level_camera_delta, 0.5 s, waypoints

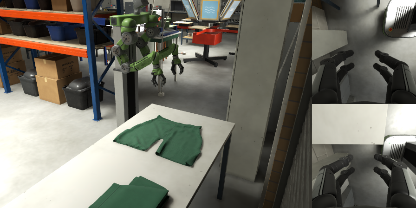R 37 751 2111, 18 98 -9, -85 20 48, 49, tips 19 -33 147, 18 32 147, -18 33 147, -18 -33 147. L 226 750 2463, 17 98 -10, -85 20 49, 50, tips 19 33 147, 18 -33 147, -18 -33 146, -18 33 147. Base. Camera 1702, 0 41 91, 100 -1 0

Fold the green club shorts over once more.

R503500502500500500501t500500500i500500500m500500500r500500500 L503501502500500500501t500500500m500501500r500499500 B492460500
